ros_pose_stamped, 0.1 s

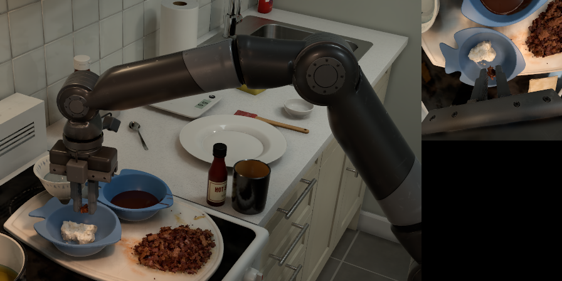R 627 -304 103, 0 -1 -100, -89 46 -1, 17. Camera 748 709 809, -29 -83 -48, -95 30 6
pose: {position: {x: 0.6268, y: -0.3044, z: 0.1027}, orientation: {x: 0.518, y: -0.856, z: 0.006, w: 0.001}}
gripper: {position: 0.0172}

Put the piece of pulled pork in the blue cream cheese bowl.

pose: {position: {x: 0.6294, y: -0.3130, z: 0.0879}, orientation: {x: 0.517, y: -0.856, z: 0.006, w: 0.001}}
gripper: {position: 0.0072}
